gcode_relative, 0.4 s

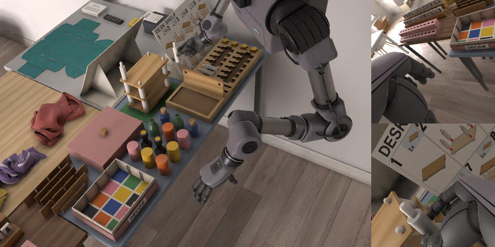R 176 -513 195, 93 22 -31, -1 -80 -59, 8, tips 14 30 124, 22 62 126, 5 45 63, -12 43 55, -28 40 51. L 333 301 322, -6 7 -100, -99 13 7, 96, tips 15 12 123, 26 -105 124, 5 -106 125, -16 -106 122, -40 -102 103. Base. Camera 564 931 1377, -17 -65 -75, -93 35 -9

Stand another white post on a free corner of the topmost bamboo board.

T1 G91 G1 X60.3 Y-10.6 Z65.2 A-15.8 B-1.0 C-7.9 S0.0
